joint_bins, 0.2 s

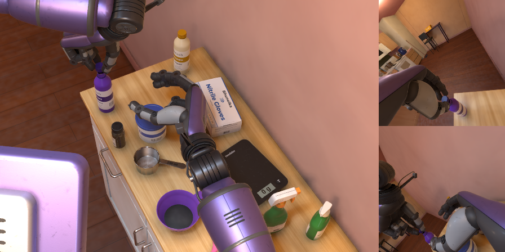R joints 71 -3 -78 78 -130 19 -86, 698 474 225, -33 91 -25, 94 34 0, 84, tips 26 27 217, 41 137 220, 11 137 219, -17 70 116, -37 69 104. L joints 130 59 -125 104 85 -113 146, 652 664 215, 0 0 -100, 34 -94 0, 18, tips 27 -59 217, 42 -105 219, 11 -103 218, -18 -75 98, -39 -73 89. Torso joints 397. Camera 183 -345 1388, 37 46 -81, 79 -61 2

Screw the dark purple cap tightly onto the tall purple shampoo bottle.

128 128 128 128 128 128 128 128 128 128 128 128 128 128 128 128 128 128 128 128 128 128 128 126 128 128 129 127 129 129 5 128 128 128 128 128 128 128 128 128 128 128 128 128 128 128 128
